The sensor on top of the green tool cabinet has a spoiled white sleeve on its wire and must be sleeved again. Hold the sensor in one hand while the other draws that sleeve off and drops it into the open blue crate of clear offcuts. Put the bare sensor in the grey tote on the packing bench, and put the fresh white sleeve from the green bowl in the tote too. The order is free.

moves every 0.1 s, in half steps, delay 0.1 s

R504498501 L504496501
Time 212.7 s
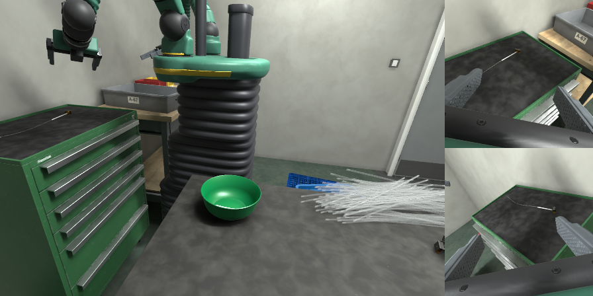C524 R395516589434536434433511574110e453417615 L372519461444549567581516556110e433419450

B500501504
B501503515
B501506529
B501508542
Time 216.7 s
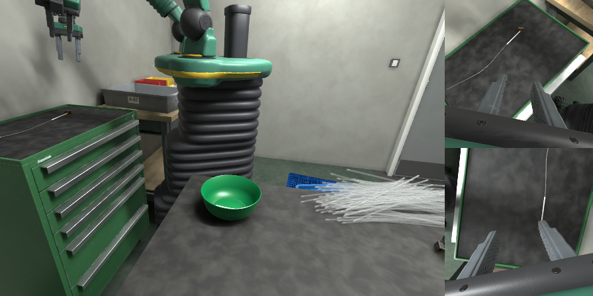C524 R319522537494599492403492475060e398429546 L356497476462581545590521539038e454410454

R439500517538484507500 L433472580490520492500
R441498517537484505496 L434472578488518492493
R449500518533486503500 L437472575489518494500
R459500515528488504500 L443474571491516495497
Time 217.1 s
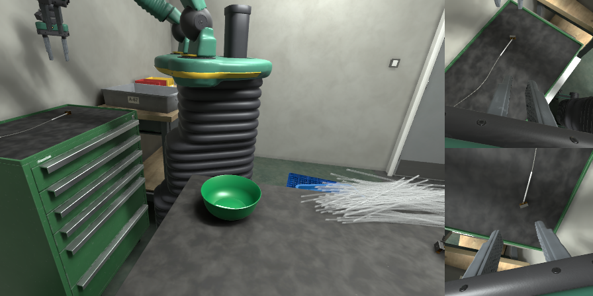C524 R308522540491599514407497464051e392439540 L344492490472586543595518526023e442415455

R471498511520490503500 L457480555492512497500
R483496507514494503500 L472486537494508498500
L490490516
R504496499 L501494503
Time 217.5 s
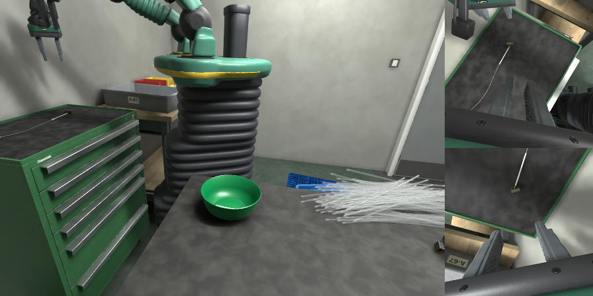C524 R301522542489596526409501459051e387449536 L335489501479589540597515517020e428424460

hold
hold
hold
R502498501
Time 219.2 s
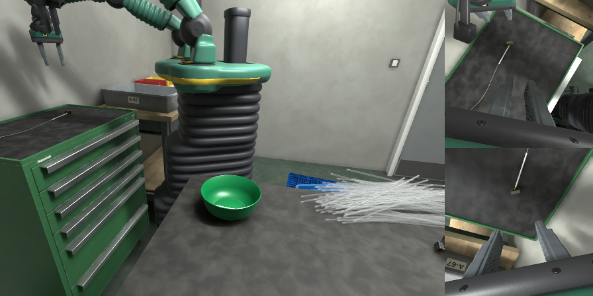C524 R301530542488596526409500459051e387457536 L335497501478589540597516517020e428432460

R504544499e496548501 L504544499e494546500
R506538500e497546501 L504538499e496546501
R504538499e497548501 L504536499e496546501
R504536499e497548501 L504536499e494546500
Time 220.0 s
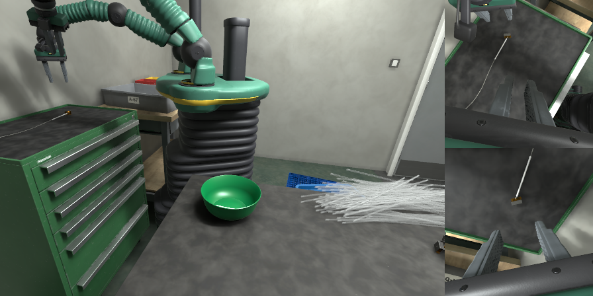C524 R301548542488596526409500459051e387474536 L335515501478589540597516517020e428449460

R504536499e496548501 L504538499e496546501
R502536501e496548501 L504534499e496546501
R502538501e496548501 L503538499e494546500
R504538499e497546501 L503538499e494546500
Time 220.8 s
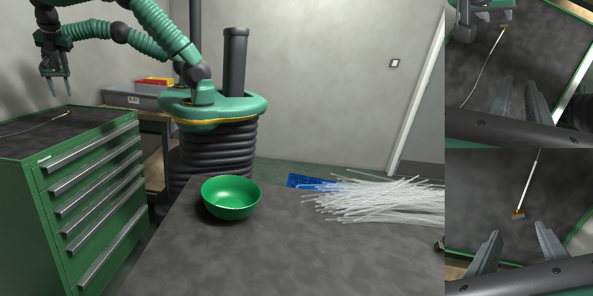C524 R301565542488596526409500459051e387489536 L335531501478589540597516517020e428464460

R502522501e497542501 L503522499e496542501
Re497526501 Le496526501
L504500499
R504496499
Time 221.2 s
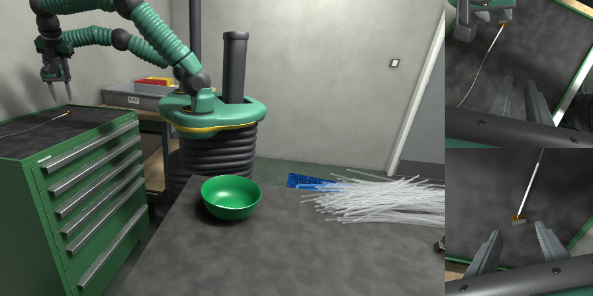C524 R301569542488596526409500459051e387496536 L335535501478589540597516517020e428471460

hold
hold
R501516504500498500497
R498536512500498500493
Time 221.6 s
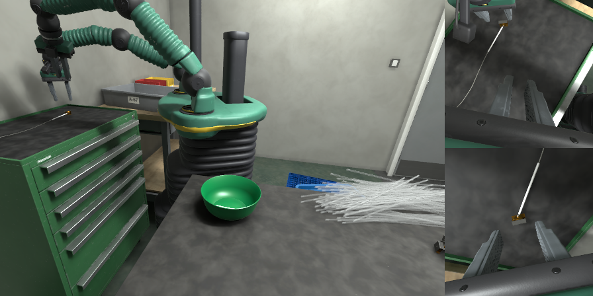C524 R301569542488596526409500459050e387496536 L335536501478589540597516517020e428471460

R496554518
R495560520
R496554518501500503500
R497542514
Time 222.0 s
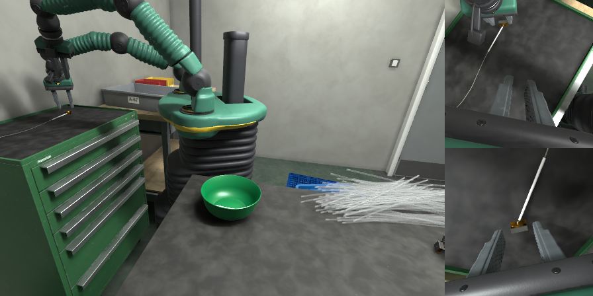C524 R300582546488596527409500458044e385501537 L335536501478589540597516517020e428471460

R499534510
R499528508
R499516504
R502504501
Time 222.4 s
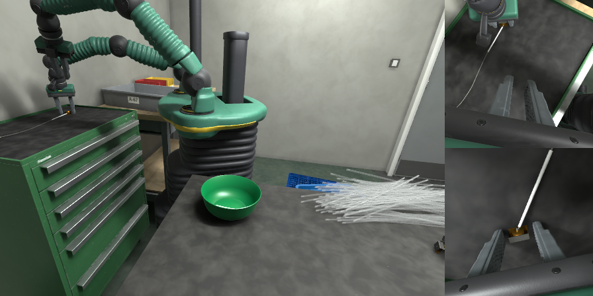C524 R299588548488595527409500458044e383503537 L335536501478589540597516517020e428471460

hold
hold
hold
R502496501500500500460
R502496501500500500460
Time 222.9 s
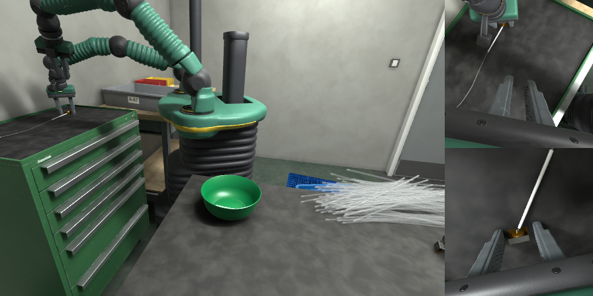C524 R299589548487595527409500458043e383504537 L335536501478589540597516517020e428471460

R504498499500500500464
hold
R504490499
R504476499498498499500
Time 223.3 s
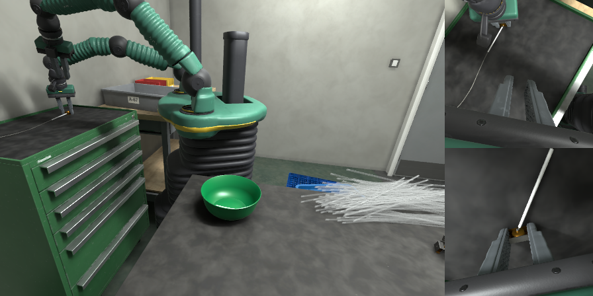C524 R299589548488596527409500458027e383503537 L335536501478589540597516517020e428471460

R513458498495494502500
R530444494490490505500
R545442486484484509500
R557450484480480510500
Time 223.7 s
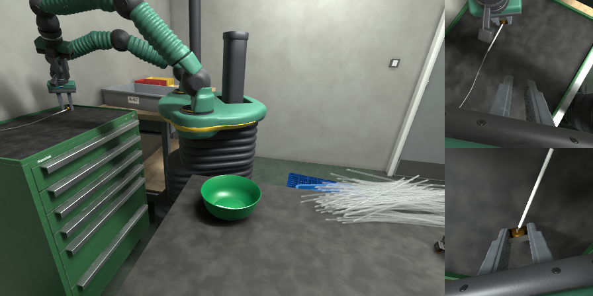C524 R302580547483596521412495453027e391488538 L335536501479589540597516517020e428471460

R564460482478478509500
R563464484478478509500
R558466485478480507500
R554468485480480508500
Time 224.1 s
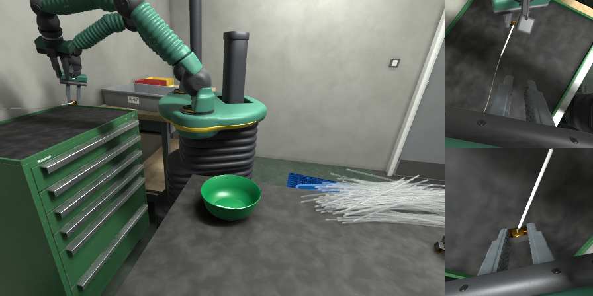C524 R314572543473596502422480441027e405470546 L335536501479589540597516517020e428471460

R545472488483484507500
R532480492488488504500
R518488496493492502500
R508494496
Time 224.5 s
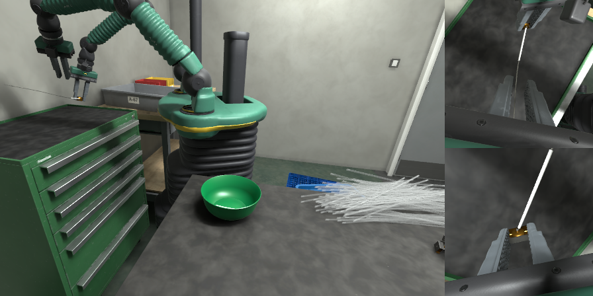C524 R322568541469594489430470436027e412464552 L335535501478589540597516517020e428471460

hold
R503496499
hold
hold
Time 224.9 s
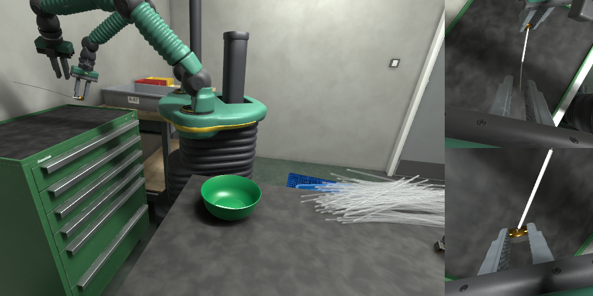C524 R323567540469594488430469436027e412464553 L335536501478589540597516517020e428471460

hold
R504496499
R505496498
hold
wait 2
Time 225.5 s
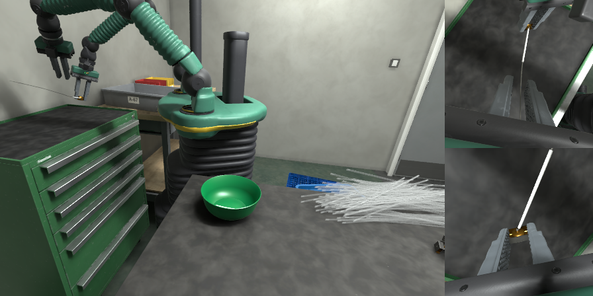C524 R323567540469594488430469436027e412464553 L335536501478589540597516517020e428471460

L501506509
L496518522499502502500
L492534540499502504500
R502496501 L489546554
L486556563499500504500
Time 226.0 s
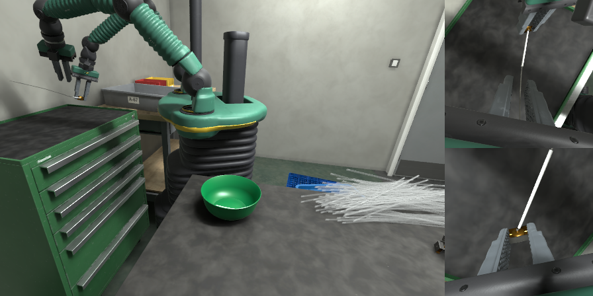C524 R323567540469594488430469436027e412464553 L334540505478589540597517516020e426473462

L485558565498500506500
L486552557498500506500
L490544545
L493536531501500504500
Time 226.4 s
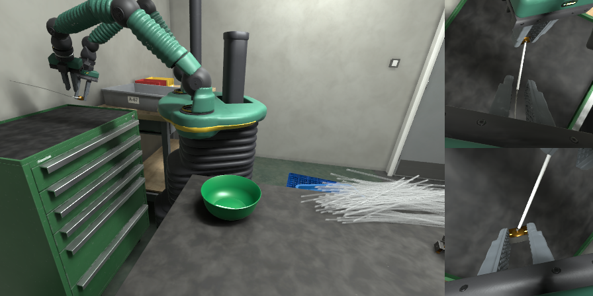C524 R323567541469594488430469436027e412464553 L330553519476589539597520515020e420479469

L495530521
L493526513
L494522511
L498512506
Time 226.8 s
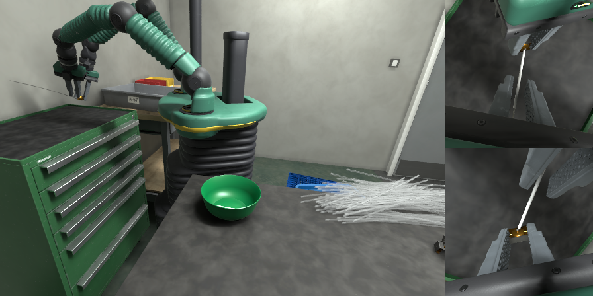C524 R323567541469594488430469436027e412464553 L329560524475589539597521515020e418481471

hold
hold
L505496498500500500497
hold
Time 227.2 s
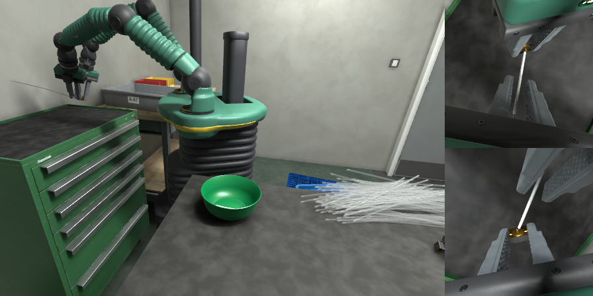C524 R323567541469594488430469436027e412464553 L328562525474588539597521515018e417482471

L503496499500500500497
hold
L503498499500500500497
hold
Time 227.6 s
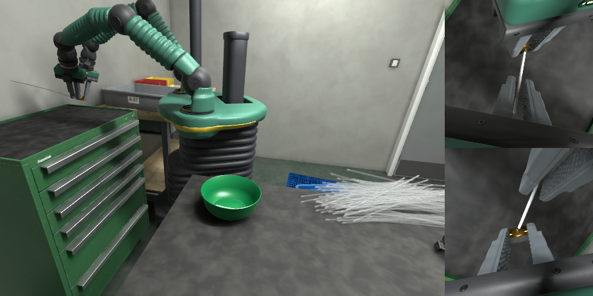C524 R323567541469594488430469436027e412464553 L328562525475589539597521515011e417482471

L503496499500500500497
hold
L503496497500500500497
hold
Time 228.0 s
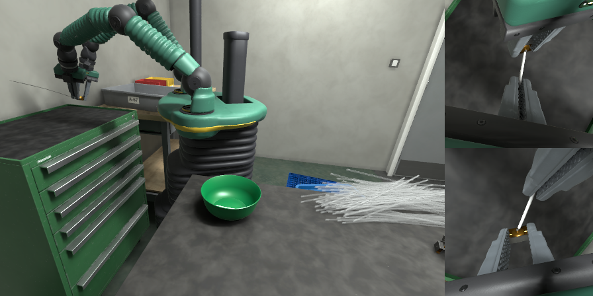C524 R323567541469594488430469436027e412464553 L328562525475589539597521515004e417482472

hold
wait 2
L503496499500500500507
hold
hold
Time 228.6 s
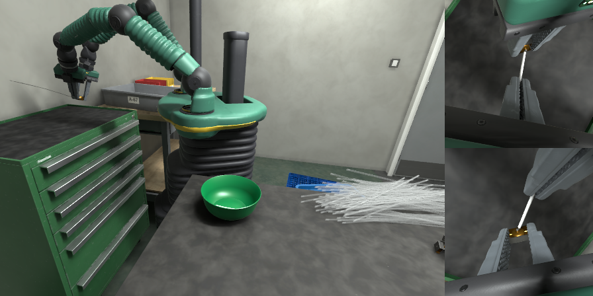C524 R323567541469594488430469436027e412464553 L328562525475589539597521515003e417483472

L505496498
hold
hold
hold
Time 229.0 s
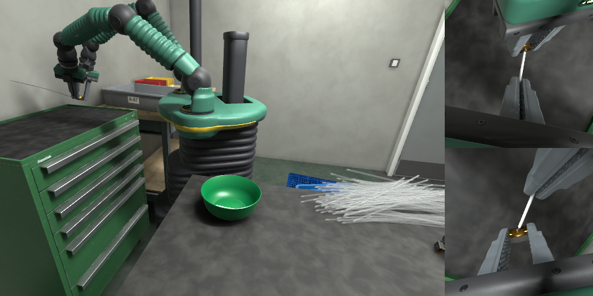C524 R323567541470595488430469436027e412464553 L328562525475589539597521515003e417482471

R502496505 L503496499
R502496511 L504492499501500503500
R502496524500502500500 L506488500
R501494539 L510484497501498503500
R502492549502502501500 L512480496502494505500
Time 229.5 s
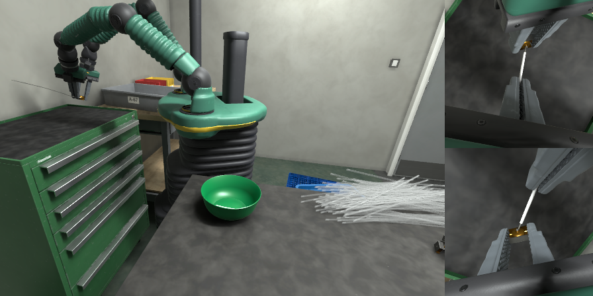C524 R323567543470595488430469436027e412464554 L329561525474588539596522515003e418481471

R500494555 L514480496502490505500
R499494557501502503500 L513478494502488505507
R496494564503504503500 L513478488502488505500
R496496564 L514478486501490504507
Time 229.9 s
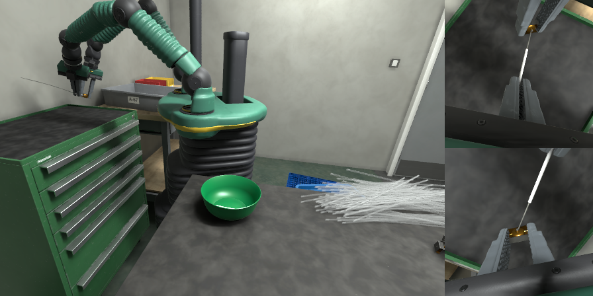C524 R323566553469594488430469436027e412463558 L331557525469586540595524521004e422476470

R496496558504504501500 L513480492501494504500
R494496557 L511480493
R495494556 L513480494501500503500
R495494556501502503500 L515480495503508499500
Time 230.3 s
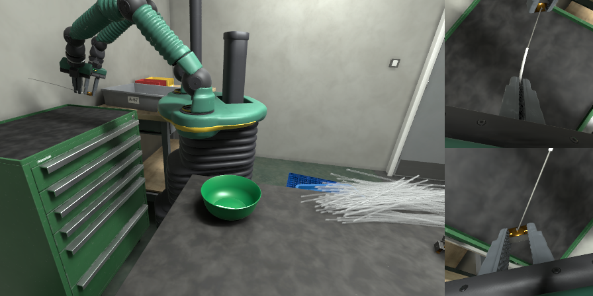C524 R321566568468594491428470438027e411464563 L333553523464585539593527526004e428471469

R497494556 L515480495501516496500
R500492555503502503500 L516480497500524494500
R503492558 L517482495498528493500
R505494563503502503500 L516482491496530492500
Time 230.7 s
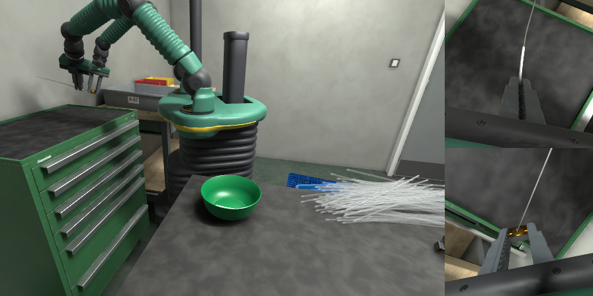C524 R320565580467594492428469438027e411464567 L336550523472586543596525514005e426472467

R510494561501502503500 L517480493496530492507
R515494560502502501500 L518480496497530490500
R517492559502504501500 L518480496498528493500
R520494558504502501500 L517480495498524495500
